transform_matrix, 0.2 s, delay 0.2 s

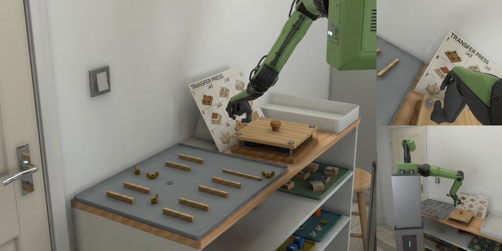R 273 -558 118, 2 -5 -100, 63 -78 5, 18, tips 17 24 106, 17 69 107, 6 44 74, -10 40 66. Base. Camera 631 1408 766, -8 -95 -31, -100 9 -2
matrix: 0.780 0.625 0.015 0.273 0.625 -0.779 -0.047 -0.558 -0.017 0.046 -0.999 0.118; gripper: 0.018; thumb: 0.017 0.024 0.106; index: 0.017 0.069 0.107; middle: 0.006 0.044 0.074; ring: -0.010 0.040 0.066
base: 0.000 0.000 0.000

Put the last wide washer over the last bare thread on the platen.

matrix: 0.769 0.639 0.025 0.280 0.639 -0.767 -0.050 -0.550 -0.013 0.054 -0.998 0.120; middle: 0.006 0.044 0.073
